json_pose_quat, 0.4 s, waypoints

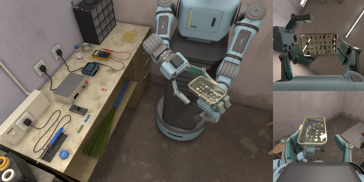R 577 46 431, 44 83 -34, 85 -51 -14, 95. L 574 75 440, 27 -26 93, 53 84 8, 104. Camera 988 16 902, -57 -28 -77, -36 93 -6
{"right": {"position": [0.577, 0.046, 0.431], "rotation": [0.333, -0.732, -0.365, -0.469], "gripper": 0.095}, "left": {"position": [0.574, 0.075, 0.440], "rotation": [0.946, 0.091, 0.167, -0.264], "gripper": 0.104}}

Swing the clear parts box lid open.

{"right": {"position": [0.573, 0.048, 0.440], "rotation": [0.433, -0.751, -0.294, -0.402]}, "left": {"position": [0.573, 0.074, 0.440], "rotation": [0.947, 0.092, 0.167, -0.260], "gripper": 0.094}}
